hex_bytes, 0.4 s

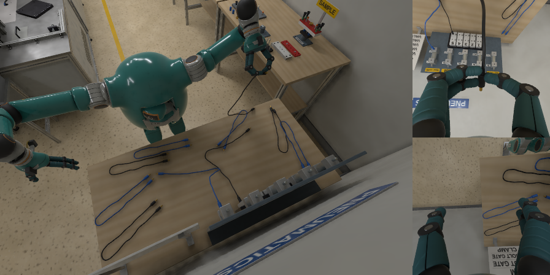R -579 718 222, 0 100 0, 92 0 40, 126, tips 0 -75 146, 12 74 147, -12 74 147. L 230 527 564, 34 68 -66, 89 -1 45, 5, tips 0 13 129, 12 -7 131, -12 -11 131. Base. Camera 974, 2 88 47, 100 -2 0

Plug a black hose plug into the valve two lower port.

8008008008008008000008008008008008008008008008009D455BC06990AFD9C0FFF800801802800800802800800800800800800
